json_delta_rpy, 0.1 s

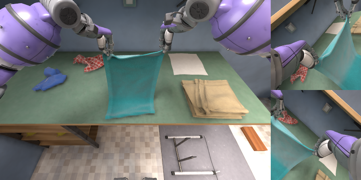R 542 -121 326, 4 1 -100, 97 22 4, 0, tips 14 41 124, 20 55 126, 4 55 125, -13 49 122. L 544 119 305, 4 -2 -100, -90 43 -4, 0, tips 16 -45 121, 21 -58 126, 5 -58 125, -12 -51 121. Base. Head 0 52. Camera 126 0 580, 61 0 -79, 0 -100 0

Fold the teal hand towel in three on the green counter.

{"right": {"position": {"x": 7.4, "y": 0.2, "z": -6.6}, "rotation": {"roll": -0.2, "pitch": 0.3, "yaw": -0.1}}, "left": {"position": {"x": 6.8, "y": 0.0, "z": -7.0}}}
